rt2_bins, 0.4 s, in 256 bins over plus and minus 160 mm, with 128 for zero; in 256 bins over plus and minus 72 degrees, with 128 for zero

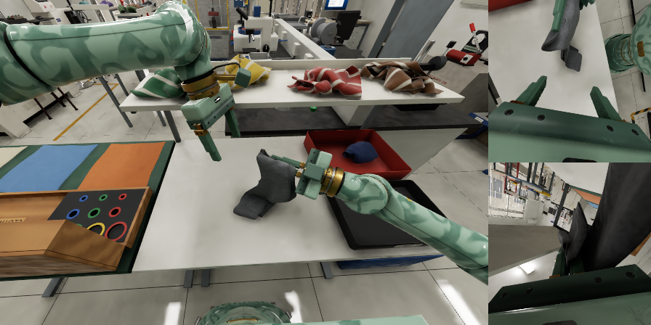R 454 -99 192, 53 85 -4, -71 42 -56, 5. L 473 24 243, -15 -27 -95, -87 48 0, 85. Base. Head -3 48. Camera 172 -4 505, 67 -3 -74, -5 -100 0

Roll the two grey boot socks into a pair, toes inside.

0 128 128 128 168 185 137 255 128 128 128 128 128 128 59 128 128 128 128 128
